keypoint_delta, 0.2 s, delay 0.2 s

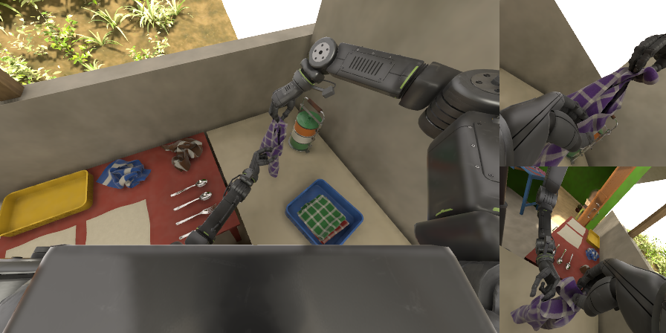R 102 407 423, 0 100 0, -98 0 -21, 1, tips 15 34 103, 20 47 105, 6 47 104, -9 36 47, -18 35 42. L 96 554 377, 95 -7 31, 31 0 -95, 13, tips 13 -27 104, 20 -53 105, 5 -52 105, -8 -34 56, -18 -33 50. Base. Head 0 60. Camera 1580, 0 87 50, 100 0 0

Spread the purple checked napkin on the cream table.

R500500500496500499504500500t499511496i498493497m499495498r500500500l500500500 L499500503496500512504500488t500494500i500506500m500508500r500500500l501500501 B500500500 E501500
